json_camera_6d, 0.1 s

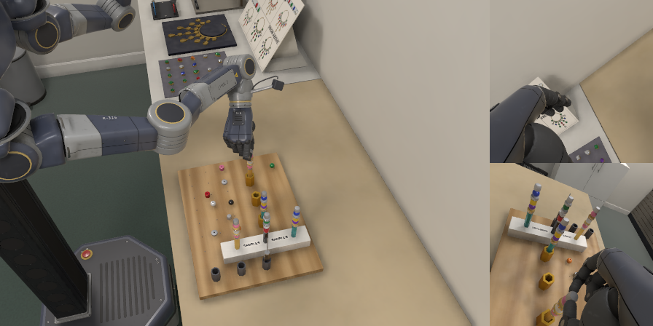R 14 -22 1130, 17 70 69, -19 71 -68, 2, tips 17 34 106, 19 58 108, 7 45 62, -10 43 55, -22 42 51. L -148 -480 1184, 1 67 74, -97 18 -15, 96, tips 15 12 123, 21 -106 124, 4 -106 125, -13 -107 122, -28 -104 102. Base. Camera 974, -1 -67 -74
{"right": {"position": [0.014, -0.022, 1.130], "rotation": [0.968, 0.016, -0.249, -0.186, 0.712, -0.677], "gripper": 0.002, "thumb": [0.017, 0.034, 0.106], "index": [0.019, 0.058, 0.108], "middle": [0.007, 0.045, 0.062], "ring": [-0.010, 0.043, 0.055], "little": [-0.022, 0.042, 0.051]}, "left": {"position": [-0.148, -0.480, 1.184], "rotation": [0.233, 0.720, -0.653, -0.972, 0.181, -0.147], "gripper": 0.096, "thumb": [0.015, 0.012, 0.123], "index": [0.021, -0.106, 0.124], "middle": [0.004, -0.106, 0.125], "ring": [-0.013, -0.107, 0.122], "little": [-0.028, -0.104, 0.102]}, "base": [0.000, 0.000, 0.000]}

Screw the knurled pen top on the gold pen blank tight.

{"right": {"position": [0.014, -0.022, 1.129], "rotation": [0.968, 0.016, -0.249, -0.186, 0.712, -0.677], "gripper": 0.000, "thumb": [0.019, 0.038, 0.105], "index": [0.020, 0.052, 0.105], "middle": [0.007, 0.045, 0.062], "ring": [-0.010, 0.043, 0.056], "little": [-0.021, 0.042, 0.051]}, "left": {"position": [-0.148, -0.480, 1.184], "rotation": [0.233, 0.721, -0.653, -0.972, 0.181, -0.147], "gripper": 0.096, "thumb": [0.015, 0.012, 0.123], "index": [0.021, -0.106, 0.124], "middle": [0.004, -0.106, 0.125], "ring": [-0.013, -0.107, 0.122], "little": [-0.028, -0.104, 0.102]}, "base": [0.000, 0.000, 0.000]}
